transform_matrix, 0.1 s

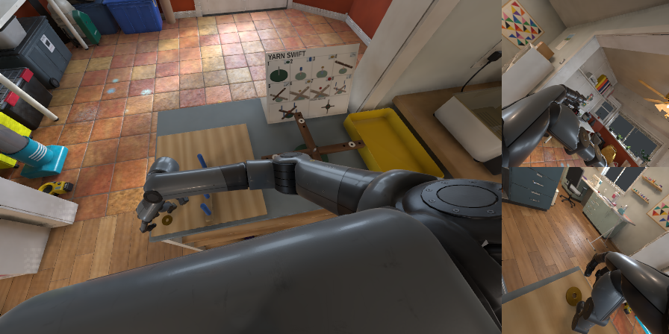R 329 257 49, -1 1 -100, -46 89 2, 31, tips 17 14 108, 27 78 110, 6 44 75, -13 40 67. L 437 461 692, 99 -13 1, -13 -96 -24, 96, tips 17 13 122, 29 -106 123, 6 -107 125, -18 -107 121. Base. Head -13 62. Camera 113 -14 697, 46 -11 -88, -23 -97 0
right matrix: -0.886 -0.464 -0.009 0.329 -0.464 0.886 0.013 0.257 0.001 0.016 -1.000 0.049; gripper: 0.031; thumb: 0.017 0.014 0.108; index: 0.027 0.078 0.110; middle: 0.006 0.044 0.075; ring: -0.013 0.040 0.067
left matrix: -0.039 -0.129 0.991 0.437 -0.232 -0.963 -0.134 0.461 0.972 -0.235 0.008 0.692; gripper: 0.096; thumb: 0.017 0.013 0.122; index: 0.029 -0.106 0.123; middle: 0.006 -0.107 0.125; ring: -0.018 -0.107 0.121
base: 0.000 0.000 0.000
head: -0.234 1.075

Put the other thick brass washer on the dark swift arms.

right matrix: -0.886 -0.463 -0.008 0.329 -0.463 0.886 0.014 0.257 0.001 0.016 -1.000 0.046; index: 0.027 0.079 0.110; ring: -0.013 0.039 0.067
left matrix: -0.040 -0.129 0.991 0.437 -0.232 -0.963 -0.135 0.461 0.972 -0.236 0.008 0.692
